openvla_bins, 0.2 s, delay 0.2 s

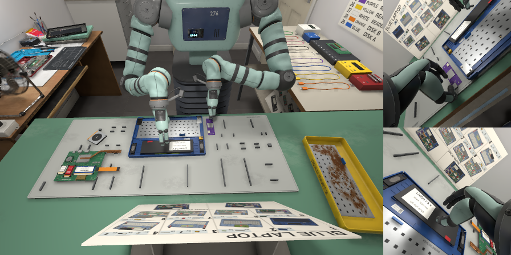R -93 37 664, 2 68 74, 3 73 -68, 31, tips 13 17 105, 18 61 105, 4 62 106. L 82 -55 796, 1 68 73, -3 -73 68, 12, tips 14 -22 91, 15 -56 92, 5 -37 62. Base. Camera 581, -1 -68 -73

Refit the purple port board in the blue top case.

128 128 128 128 128 128 99 128 128 128 128 128 128 128 128 128 129 132 133 128 128 128 38 128 128 128 128 128 128 128 128 128 128 128 128
